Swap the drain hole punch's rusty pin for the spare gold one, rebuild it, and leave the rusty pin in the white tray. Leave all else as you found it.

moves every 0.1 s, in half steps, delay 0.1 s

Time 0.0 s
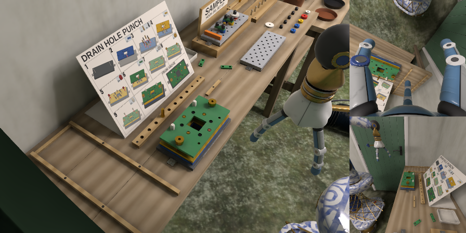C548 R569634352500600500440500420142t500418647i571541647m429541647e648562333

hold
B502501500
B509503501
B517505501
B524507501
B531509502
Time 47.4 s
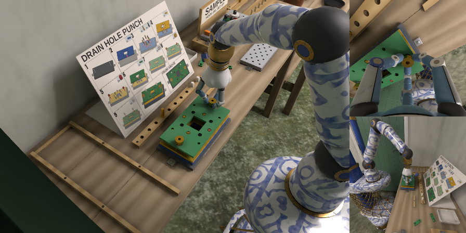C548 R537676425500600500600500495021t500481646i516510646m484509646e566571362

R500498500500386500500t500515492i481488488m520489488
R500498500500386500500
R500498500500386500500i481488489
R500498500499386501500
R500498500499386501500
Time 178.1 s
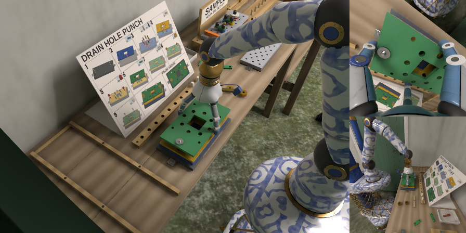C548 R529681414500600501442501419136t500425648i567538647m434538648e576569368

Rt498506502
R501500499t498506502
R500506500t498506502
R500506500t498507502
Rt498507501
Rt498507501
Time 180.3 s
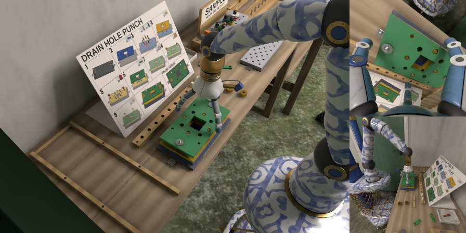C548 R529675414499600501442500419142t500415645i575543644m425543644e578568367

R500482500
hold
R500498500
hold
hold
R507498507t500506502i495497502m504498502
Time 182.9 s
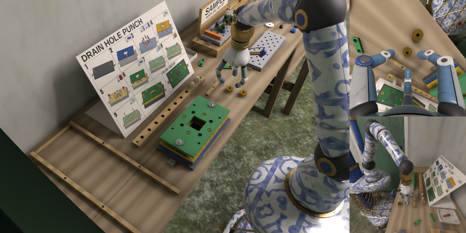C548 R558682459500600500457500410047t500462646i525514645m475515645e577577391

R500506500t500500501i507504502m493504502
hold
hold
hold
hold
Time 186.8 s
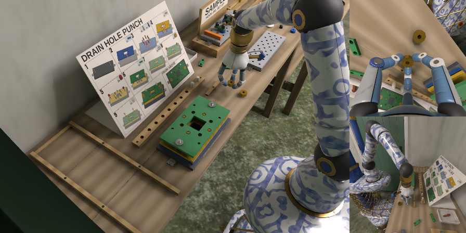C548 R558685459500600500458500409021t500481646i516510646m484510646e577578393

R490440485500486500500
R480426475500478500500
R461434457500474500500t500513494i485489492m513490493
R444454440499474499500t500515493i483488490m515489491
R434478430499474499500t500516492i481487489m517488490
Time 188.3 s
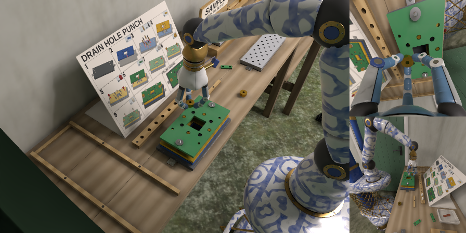C548 R515667412500600500519500402021t500481647i516509647m484509646e575569369

R475498405497476500500
R486502414497480500500i487489492
R494506429500484500500t500514493i485488491m514490492
R497512455500490500500t500513494i487489492m512491494
R498518479499496501500
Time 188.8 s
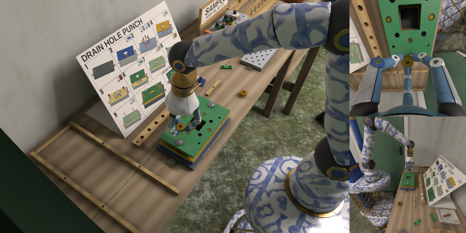C548 R509668388500600501538501408021t500481647i516509647m484509646e576567362

R499516493m511491494
R500510497
hold
hold
hold
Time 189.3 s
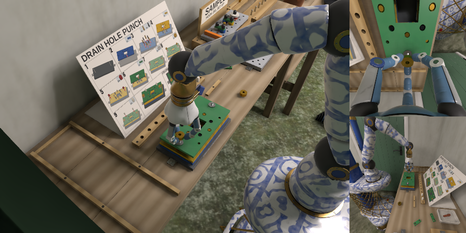C548 R508671385500600500540500408021t500481647i516509647m484509646e575567362

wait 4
R500510500
R500520497
R499520499
R500514500
hold
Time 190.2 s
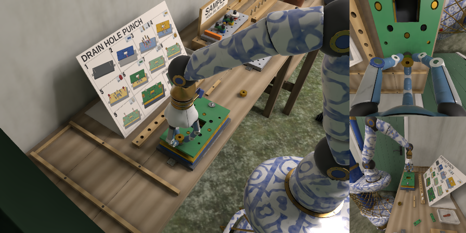C548 R508675385500600500540500408021t500481647i516509647m484509646e573568362

R500502500500508500500
R500502500500548500500t500514494i486489492m513490493
R500500500500592500500t500515493i485489491m513489492
R500500500500612500500t500516492i483488490m515488491
R500500500500616500500t500518491i481487488m517487489
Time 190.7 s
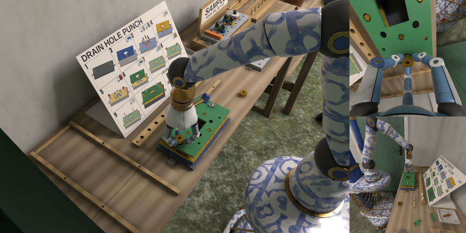C548 R508675385500600500505500400021t500481647i516509647m484509646e573568362

R500500500499616501500
R500500500499618501500e494502483
R501500501499616499500
R501500499499616499500
R501500499500616500500
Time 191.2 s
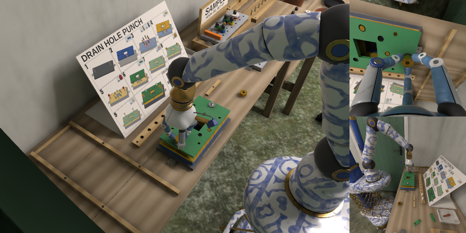C548 R508676385500600500412500452021t500482647i516509646m484509646e571569358

R501500499501614501500
R500500500500616500500
R500500500499616501500
R501500499500616500500
R501500499500616500500
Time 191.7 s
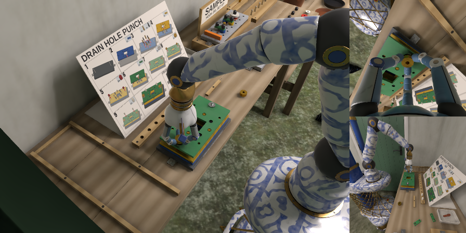C548 R508676385500600500418500557020t500482647i515509646m484509646e570569355

R501500499500616500500e493502479
R501498499501616501500
R500500497501616501500
R500500500500616500500
R499498499500614500500
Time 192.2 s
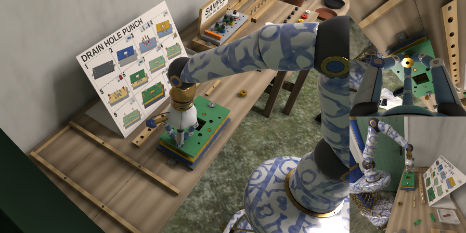C548 R508676385500600500515500599020t500482646i516510646m484509646e568569350

R499498499500616500500
R499498499500616500500i482485489m517486489
R499498499500616500500e488508472
R499498499501616501500
R499498499501606501500
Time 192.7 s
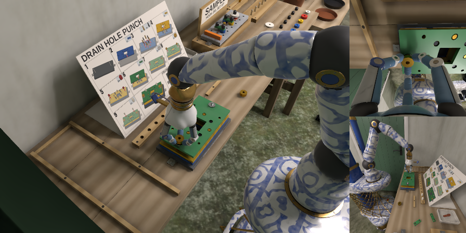C548 R508676385500600500596500530021t500482646i516509647m485509646e565571345

R500498500500566500500
hold
hold
R500498500500500500500
hold
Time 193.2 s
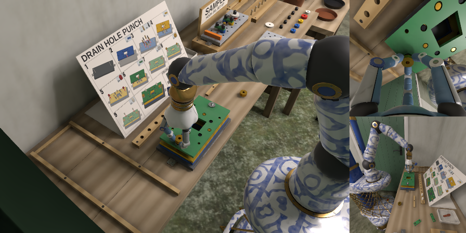C548 R508676385500600500598500479021t500482646i516509647m485509646e564572341

Rt500513494i485489492m513489492
R499500499t500505498i495496498m504496498
Rt500499500i501500500m499500500
R500500500500498500500t500499500i501500500m499501500
R500500500500490500500t500498500i501501500m498501500
R500500500500450500500t500498500i502501500m498501500
R500500500500406500500t500496500i504502500m496502500
R500500500500388500500i504501499
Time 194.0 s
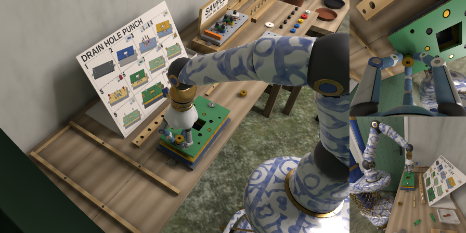C548 R508676385500600500600500506027t500478647i519511648m482511646e564572342

R500500500500386500500i502501499m497501500
R500500500500384500500
R501500501500384500500
R501498501500386500500
R500498500500386500500
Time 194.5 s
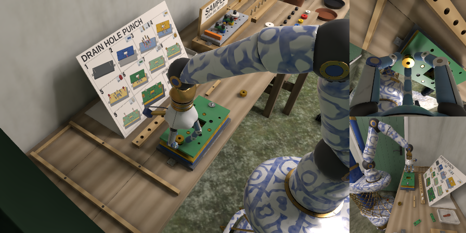C548 R508676385500600500539500592033t500475647i522512647m479512646e567570349

R500500500500386500500
R500500500500384500500
R500500500500384500500
R500500500500384500500
R500500500499384499500
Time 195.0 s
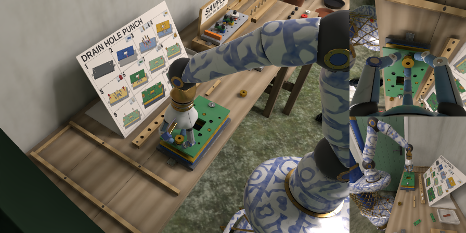C548 R508676385499600500435499576033t500475647i522512647m479512646e570569354

R500500500500386497500e499500507
R499500501500386500500
R500500500500384500500
R501498501500384500500
R500498500500386500500
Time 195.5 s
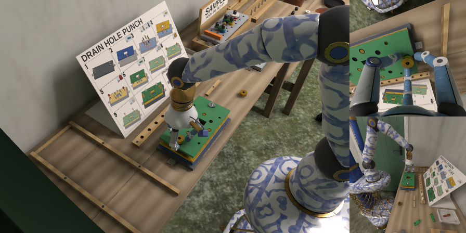C548 R508676385500600500403500476033t500475647i522512647m479512646e570569357

R500500500500384500500
R500500500500384500500
R500500500500386500500
R500500500500386500500
R501500501500384500500
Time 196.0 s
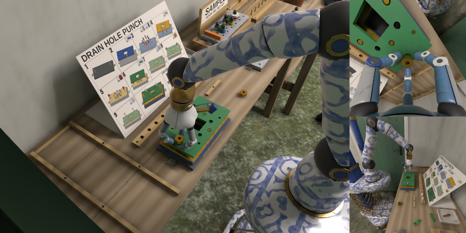C548 R508676385500600500479500402033t500475647i522512647m479512646e572569361

R500498500500392500500
R500498500500434500500
R500500500
hold
hold
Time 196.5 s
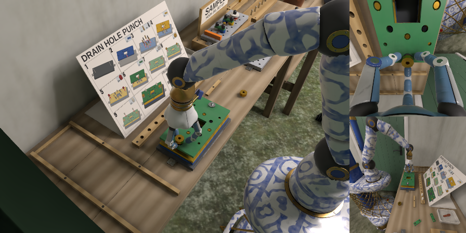C548 R508676385500600500540500408033t500475647i522512647m479512646e573569363

Rt500504500i497499500m502499500
R500498500t500506500i496498500m504498500
Ri496498500
Rt500506500i496497500m504497500
R500500500500502500500t500501499i496497500m504497500
R500500500500510500500i496497500m500499500
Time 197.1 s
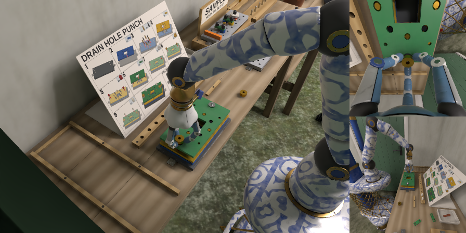C548 R508676385500600500540500408024t500480648i518510647m482511647e573569363

R500500500500550500500t500506497i495497497m505497497
R500500500500590500500t500513495i488494493m512493493e496500484
R500500500500608500500t500518492i481491489m518489489
R501498499500612500500t500518492i479490488m519488489
R501498499500612500500m519489489
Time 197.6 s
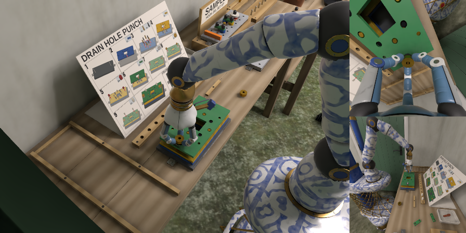C548 R508676385500600500472500404021t500482647i516509646m484509646e572569361

R500498497500610500500i480489488
R499498499500610500500
R499498499500612500500
R499498499500612500500
R499498499500610500500
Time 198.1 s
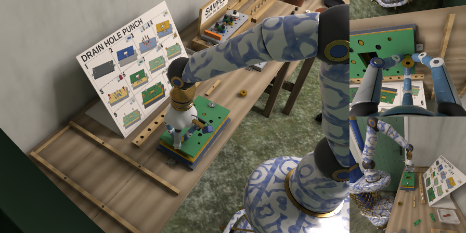C548 R508676385500600500402500479021t500482647i516509646m484509646e571569358

R499498499501610501500
R499498499501612501500e496500482
R499498499499612501500
R499498499499610501500
R499498501500610500500
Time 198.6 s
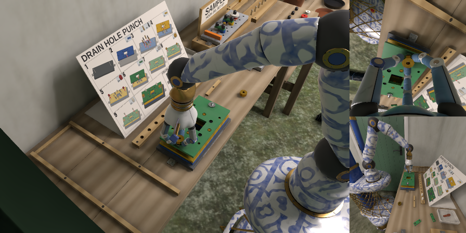C548 R508676385500600500434500575021t500482647i516510646m484509646e569569354

R499498501500610500500
R500498500501612501500
R500498500501612501500i481488488m520491489e493502479
R500498500500610500500
R500498500500610500500
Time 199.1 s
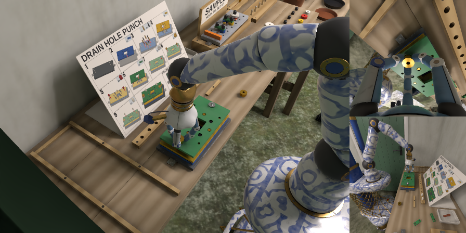C548 R508676385500600500534500594021t500483646i516509646m484510646e568570350

R499498501500612500500
R500498500500612500500
R501498501500612500500
R501498501500604500500
R501498501501564499500
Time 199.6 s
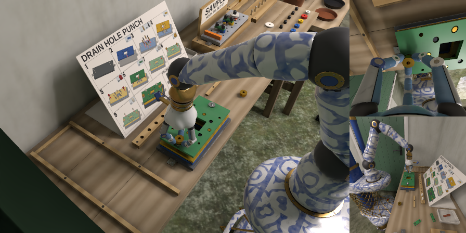C548 R508676385500600500599500515021t500483647i517509646m485510646e565571345

R501498501501520499500i479489487m518489489
hold
hold
Rt500508497i489494495m510495496
Rt500501500i500499500m501500500
Rt500499500i501500500m500501500
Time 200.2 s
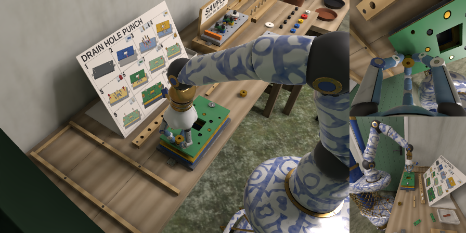C548 R508676385500600500600500497021t500482647i517509646m484510646e564572343

R503498500500490500500t500499500i502501500m499501500
R501500501500450500500t500498499m499501499
R501500501500410500500t500498499i502501499m498502499
R500500500500392500500t500495499i503502500m496503500
R500500500500390500500m496502500e507496515
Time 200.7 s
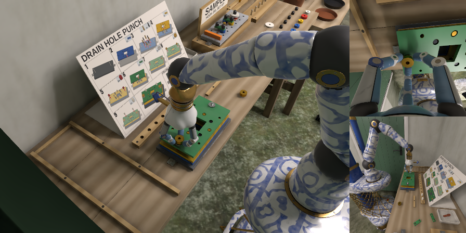C548 R508676385500600500590500543027t500479647i519511646m482512646e565571345

R500500500500388500500t500497500m498500500
R500498500500388500500m499500500
R500498500500388500500
R500500500500390500500
R500500500500390500500
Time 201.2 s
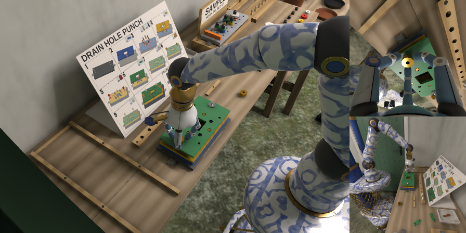C548 R508676385500600500505500600034t500475646i521512647m479513646e568569351

R501500501500388500500
R500500500499388499500
R500500500501388499500
R500500500500390500500
R501498499500390500500
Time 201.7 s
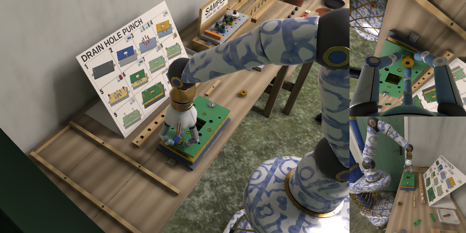C548 R508676385500600500415500552034t500475646i521512647m479513646e570569355

R500498500500390500500
R500500500500388500500
R500500500500388500500
R501500501501388499500
R500500500501388499500e500500506
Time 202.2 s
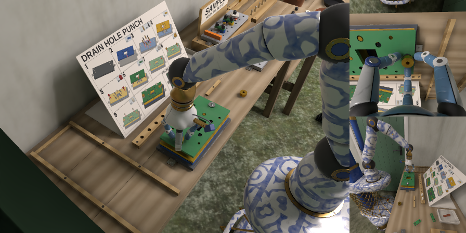C548 R508676385500600500413500450034t500475646i521512647m479513646e571568359

R500500500500388500500
R500498500500390500500
R500498500500390500500
R500500500500388500500
R500500500500396500500
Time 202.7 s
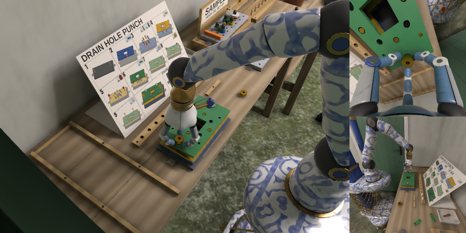C548 R508676385500600500502500400034t500475646i521512647m479513646e572568361

R500500500500436500500
hold
R500500500500498500500
hold
Rt500502500i498499500m501499501
Rt500505500i496498500m503498501
hold
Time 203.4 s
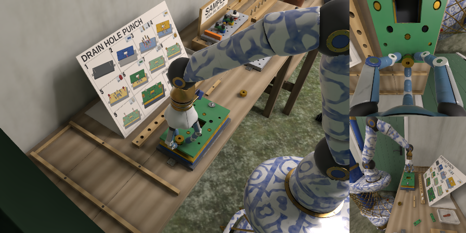C548 R508676385500600500540500408033t500476646i521512647m479513646e573568363

Rt500505500i496498500m505497500
R500498500500502500500t500505500i496498500m505497500
Rt500500501i499500500m505497500
R501500499500510500500t500501499i498499499m502499499
R501500499500550500500t500507496i490494495m509495495
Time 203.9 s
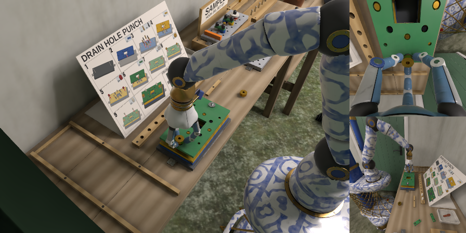C548 R508676385500600500538500408024t500480647i518510647m483510648e573568363

R500500500500590500500t500514493i483490491m515491490
R500500500500608500500i485491492m515490491
R500498500500610500500t500514494i484491491m515488491
R501498501500612500500t500516493i482490490m517487490
R501498501500612500500t500517492i481489489m517486489e494502483
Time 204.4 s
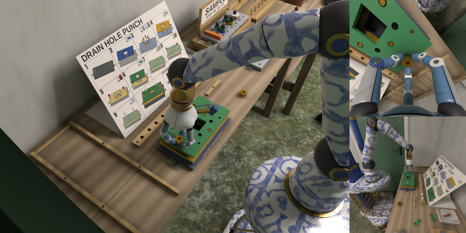C548 R508676385500600500453500412021t500481646i516509646m485510646e572568361

R500498500500612500500t500516492
R500498500500610500500i482488489
R500498500500612500500
R500498500500612500500
R501498499500612500500
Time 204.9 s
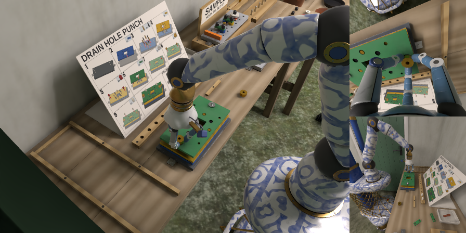C548 R508676385500600500400500500020t500482646i515510646m485510646e570569357

R501498499500610500500
R501498499500612500500m518485488
R501498499500612500500
R501498499500612500500e494502480
R501498499501612501500
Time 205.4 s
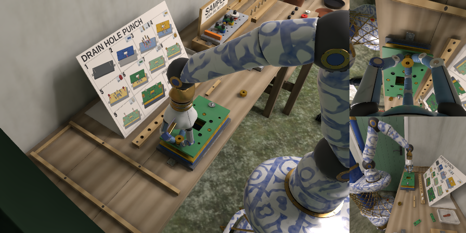C548 R508676385501600500452500588020t500482646i515510646m485510646e569569354

R501498499501610501500
R501498499499610501500i483487489m517484488
R501498499500612500500
R500498497500612500500
R500498497500610500500
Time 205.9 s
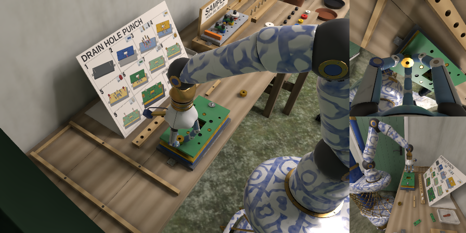C548 R508676385500600500554500584020t500481646i516509646m485510646e567570349

R500498497500612500500e488506472
R499498499500612500500
R499498499500602500500
R499498499500564500500m516484488
R499498499500522500500
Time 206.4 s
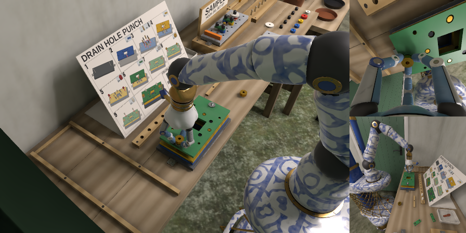C548 R508676385500600500600500500020t500481646i516509646m485510646e564572343

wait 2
Rt500508496i491493495m508492495
Rt500501500i499500500m501500500
Rt500499500i501500500m499500500
R499498499500490500500t500498500i501501500m499501500
R499498499500450500500i501500499m498500499
R497500500500408500500t500497499i502500499m497501499
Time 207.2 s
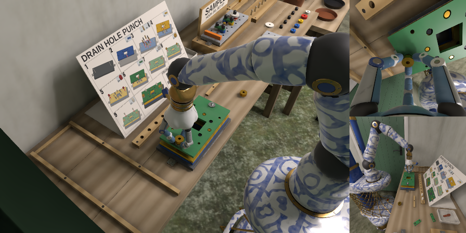C548 R508676385500600500600500499025t500480647i518511647m484511647e564572343

R499500501500392500500t500497500i502500499m497501500
R500500500500388500500t500498500
R501498501500388500500
R501500501500390500500m499501500
R500500500500388500500t500499500i501500500m498501500
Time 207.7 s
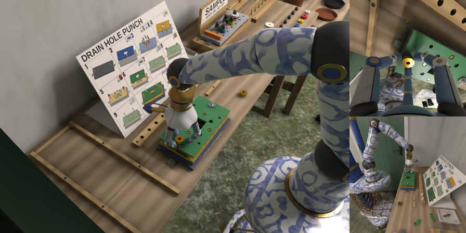C548 R508676385500600500556500583030t500477646i520512646m481512646e566570349

R500498500500388500500m498500500
R500500500500388500500
R500500500500390500500
R500500500499390499500
R500500500499388499500
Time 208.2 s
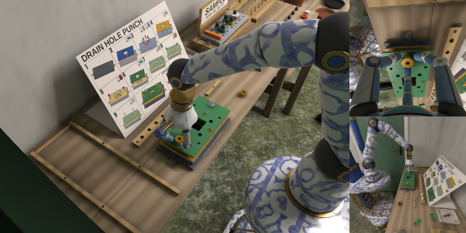C548 R508676385500600501454499589032t500476646i521512646m479512646e569569353

R500500500500388500500
R500498500500388500500
R501498501500388500500e501500507
R500500500500388500500
R501500499500390500500
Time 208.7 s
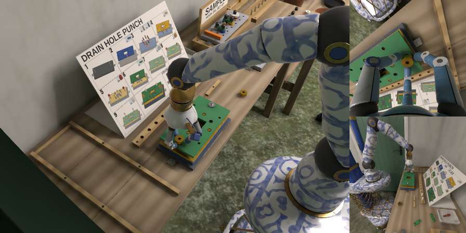C548 R508676385500600500400500502033t500476646i521512646m479512646e570569357

R500500500500390500500
R500500500500390500500
R500500500501388499500
R500500500501388499500
R500500500500388500500
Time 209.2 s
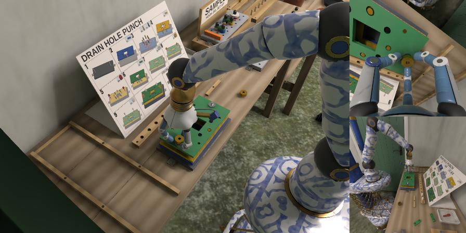C548 R508676385500600500451500413033t500476646i521512646m479512646e572569360

R501498501500388500500
R501498501500396500500
R500500500500438500500
R500500500500478500500
hold
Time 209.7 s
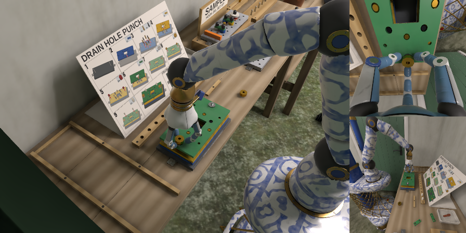C548 R508676385500600500539500408033t500476646i521512646m479512646e573569363

hold
R500500500500502500500t500502500i499500500m502499500
R501502499t500504500i497499500m504498500
R501502499500502500500
R500500500t500504500i497498500m504498500
